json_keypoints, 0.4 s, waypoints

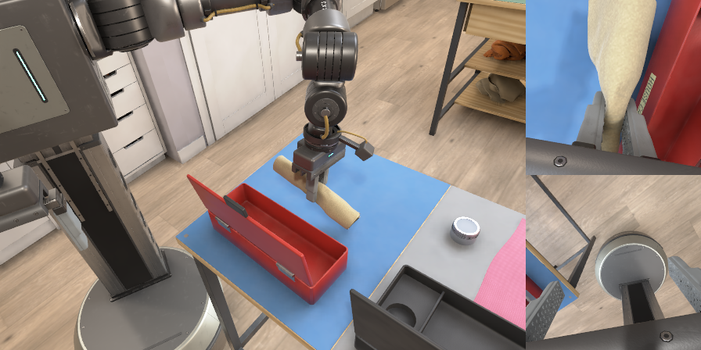R 454 40 1078, 0 0 -100, 0 -100 0, 110. L 373 501 886, 4 -14 -99, 38 -92 14, 17. Base. Camera 846 236 1444, -70 23 -67, 41 91 -11
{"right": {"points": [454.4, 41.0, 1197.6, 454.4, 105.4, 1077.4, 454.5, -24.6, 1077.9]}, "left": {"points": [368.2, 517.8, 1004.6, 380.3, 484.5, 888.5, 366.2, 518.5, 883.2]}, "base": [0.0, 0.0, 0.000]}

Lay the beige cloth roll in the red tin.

{"right": {"points": [455.4, 37.6, 1197.4, 455.5, 102.5, 1077.3, 455.5, -27.5, 1077.4]}, "left": {"points": [393.3, 419.1, 1021.4, 409.1, 379.6, 908.2, 398.6, 405.8, 901.4]}, "base": [0.1, 0.0, -0.001]}
